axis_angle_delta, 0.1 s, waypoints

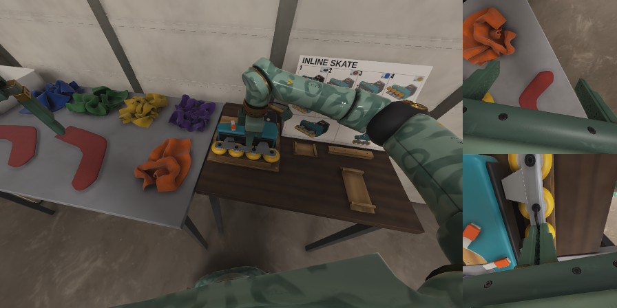R 510 -128 909, -1 5 -100, -98 22 2, 3. L 398 320 1108, 0 0 -100, -45 89 0, 110. Base. Camera 160 -12 1315, 60 -10 -80, -16 -99 0

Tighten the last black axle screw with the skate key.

right position: 0.0 0.0 0.6; rotation: -0.12 0.06 -0.99 0.8; gripper: 0.0
left position: 0.0 0.0 0.0; rotation: 0.22 0.49 -0.85 0.1
base: 0.0 0.0 0.0
